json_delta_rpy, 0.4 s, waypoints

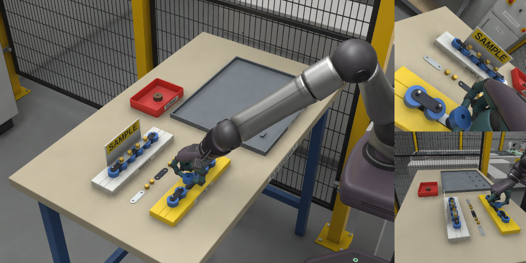R 528 322 47, 0 0 -100, 100 -8 0, 17, tips 18 25 106, 17 68 108, 6 45 63, -11 43 56, -22 42 51. Camera -27 1287 1125, 37 -68 -63, -88 -48 0

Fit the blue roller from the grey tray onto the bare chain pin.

{"arm": {"position": {"x": 0.5, "y": 0.0, "z": -15.9}, "grip": 0.02, "thumb": {"thumb_x": -0.1, "thumb_y": 2.9, "thumb_z": -1.7}, "index": {"index_x": 0.9, "index_y": -6.0, "index_z": -2.1}, "middle": {"middle_x": 0.0, "middle_y": 0.1, "middle_z": 0.0}, "ring": {"ring_x": -0.2, "ring_y": 0.2, "ring_z": -0.3}, "little": {"little_x": 0.4, "little_y": 0.0, "little_z": -0.1}}}
